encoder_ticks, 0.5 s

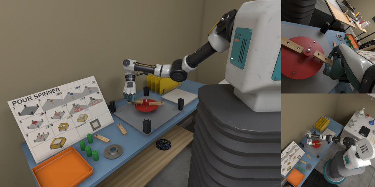R joints 30 34 65 66 -105 -96, 437 -411 75, 0 0 -100, -1 100 0, 9, tips 18 30 106, 18 63 108, 6 45 63, -11 42 56, -22 42 51. Torso joints 442. Base. Camera 331 481 573, 6 -90 -44, -100 -4 -5
2386,2434,2793,2799,850,955,9,18,30,106,18,63,108,6,45,63,-11,42,56,-22,42,51,442,0,0,2048

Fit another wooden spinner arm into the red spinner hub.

2397,2432,2760,2783,842,913,0,17,35,103,19,56,105,6,45,63,-10,42,56,-21,41,52,442,0,0,2048
